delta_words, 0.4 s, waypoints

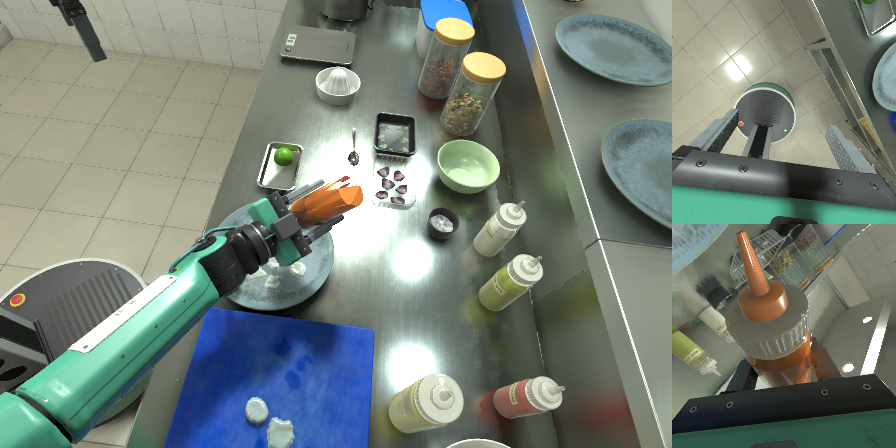R 18 509 366, 78 3 62, -52 -51 68, 57. L -392 368 586, 0 100 0, 62 0 -78, 110. Camera 672, 6 84 53, 100 -7 0

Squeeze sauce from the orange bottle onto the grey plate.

R left 10 down 1 away 18 tipnear 18 ccw 2 tipright 21 close 4 L right 0 tipaway 0
